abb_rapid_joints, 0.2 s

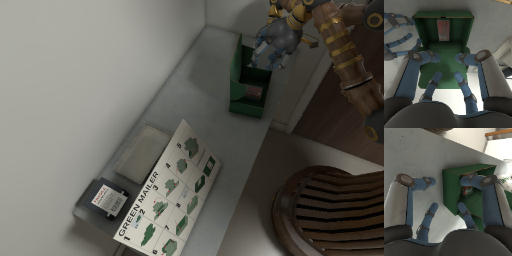R joints 10 35 2 44 31 -99 -77, 696 -206 76, -22 58 -78, 47 76 44, 88, tips 0 -54 179, 54 0 179, 0 53 179, -54 0 179. L joints -58 21 29 102 -27 -105 -7, 641 -45 273, 34 12 -93, -86 44 -25, 55, tips 0 38 179, 38 0 178, 0 -37 178, -37 0 179. Torso joints 609. Base. Camera 387 660 972, 36 -36 -86, -79 -61 -7
T_ROB_R: MoveAbsJ [10.0,34.6,1.8,44.1,31.3,-99.3,-77.0], vmax, fine, tool0;
T_ROB_R: g_MoveTo 87.5;
T_ROB_R: Set_thumb [0.0,-53.7,178.7];
T_ROB_R: Set_index [53.8,0.1,178.9];
T_ROB_R: Set_middle [0.1,53.5,179.2];
T_ROB_R: Set_ring [-53.8,0.1,178.9];
T_ROB_L: MoveAbsJ [-57.9,21.3,29.1,102.4,-26.6,-104.5,-6.5], vmax, fine, tool0;
T_ROB_L: g_MoveTo 55.4;
T_ROB_L: Set_thumb [0.0,38.0,179.1];
T_ROB_L: Set_index [37.8,-0.3,178.5];
T_ROB_L: Set_middle [-0.2,-37.0,178.4];
T_ROB_L: Set_ring [-37.1,0.2,178.6];
Set_torso [608.8];
Set_base [0.0,0.0,0.0];

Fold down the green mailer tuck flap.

T_ROB_R: MoveAbsJ [9.9,35.5,1.7,40.5,31.2,-96.7,-78.3], vmax, fine, tool0;
T_ROB_R: g_MoveTo 87.8;
T_ROB_R: Set_thumb [0.0,-53.9,178.8];
T_ROB_R: Set_index [53.9,0.2,178.9];
T_ROB_R: Set_middle [0.2,53.8,179.3];
T_ROB_R: Set_ring [-53.1,0.3,179.0];
T_ROB_L: MoveAbsJ [-54.3,27.0,29.5,99.8,-29.4,-105.0,-11.5], vmax, fine, tool0;
T_ROB_L: g_MoveTo 55.8;
T_ROB_L: Set_thumb [0.0,38.2,178.5];
T_ROB_L: Set_index [38.1,-0.3,178.6];
T_ROB_L: Set_middle [-0.2,-37.4,178.6];
T_ROB_L: Set_ring [-37.5,0.2,178.7];
